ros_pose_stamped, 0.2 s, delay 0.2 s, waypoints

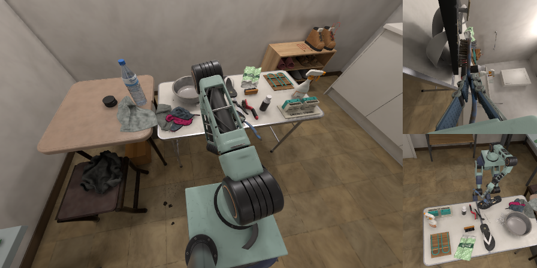R 476 -204 80, 64 -75 -17, 19 -6 98, 9. Base. Camera -11 124 728, 55 -9 -83, -16 -99 0
pose: {position: {x: 0.4757, y: -0.2045, z: 0.0796}, orientation: {x: 0.702, y: 0.302, z: 0.191, w: 0.616}}
gripper: {position: 0.0091}
base: {forward: 0.0000, left: 0.0000, turn_left: 0.000}

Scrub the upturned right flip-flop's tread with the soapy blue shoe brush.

pose: {position: {x: 0.4836, y: -0.2858, z: 0.0428}, orientation: {x: 0.704, y: 0.310, z: 0.186, w: 0.611}}
gripper: {position: 0.0000}
